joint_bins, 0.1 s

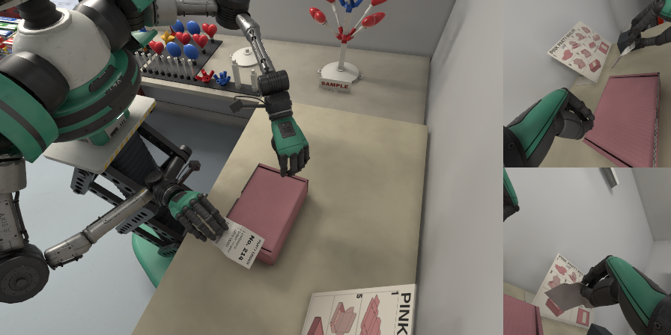R joints 13 44 -67 121 -78 -92 97, 414 -176 173, 84 -34 -42, 39 -15 91, 0, tips 16 43 123, 22 53 125, 4 52 124, -12 48 121, -27 50 109. L joints 72 45 -84 102 73 -38 6, 500 32 146, 4 -16 -99, -61 78 -15, 0, tips 14 -42 123, 22 -51 126, 4 -51 125, -13 -50 121, -28 -53 109. Torso joints 309. Base. Camera 642 -407 773, -29 54 -79, 93 34 -11

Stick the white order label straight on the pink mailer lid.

132 113 125 120 125 127 121 1 127 123 131 129 130 129 128 129 129 128 128 128 128 128 128 128 128 128 129 128 128 128 0 128 128 128 128 128 128 128 128 128 128 128 128 128 128 128 127 128 128 128
